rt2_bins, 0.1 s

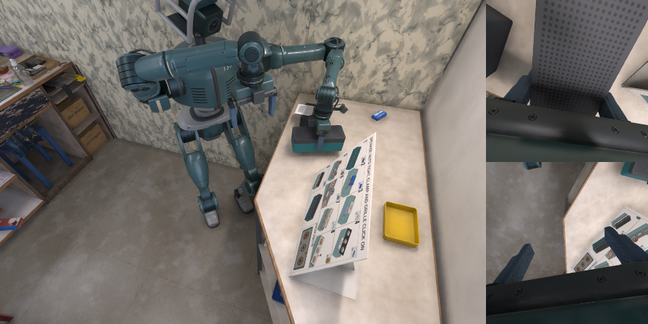R 416 28 336, 0 0 -100, 0 100 0, 110. L 362 336 73, 0 0 -100, 91 -41 0, 80. Base. Camera 987 -227 830, -63 23 -74, 40 91 -6

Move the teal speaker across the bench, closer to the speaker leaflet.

0 128 128 128 128 128 128 0 128 128 119 128 128 128 93 128 128 128
